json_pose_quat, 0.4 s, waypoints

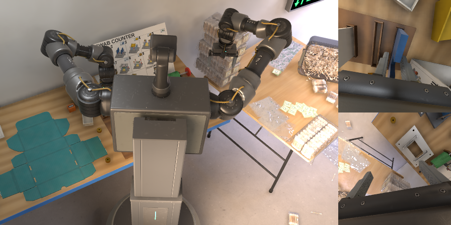R 513 -304 252, 0 0 -100, 0 100 0, 110. L 418 253 58, 0 0 -100, 87 50 0, 28. Base. Camera -898 25 1557, 64 -4 -77, 0 -100 5
{"right": {"position": [0.513, -0.304, 0.252], "rotation": [0.000, 0.000, -1.000, 0.000], "gripper": 0.110}, "left": {"position": [0.418, 0.253, 0.058], "rotation": [0.002, -0.500, -0.866, 0.000], "gripper": 0.028}, "base": [0.000, 0.000, 0.000]}

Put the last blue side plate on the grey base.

{"right": {"position": [0.512, -0.304, 0.252]}, "left": {"position": [0.418, 0.253, 0.048], "rotation": [0.000, -0.500, -0.866, 0.000]}}
